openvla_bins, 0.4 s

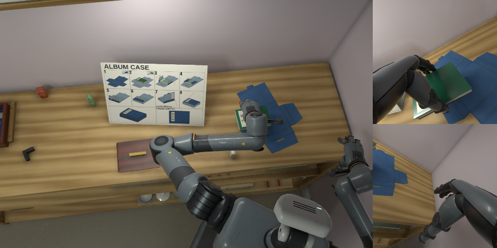R 590 117 1321, 5 21 98, 25 -95 19, 96, tips 17 -13 122, 29 106 123, 6 107 125, -18 107 121. L 278 -30 1440, 16 36 92, 17 91 -38, 83, tips 17 4 124, 28 -95 125, 6 -96 125, -17 -96 121. Base. Camera 2209, 0 -38 -93

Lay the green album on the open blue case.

128 128 128 128 128 128 255 128 128 128 128 128 128 128 128 128 128 128 128 184 120 149 129 114 96 180 127 129 128 128 128 128 128 128 128 128 129 128 128 128 128
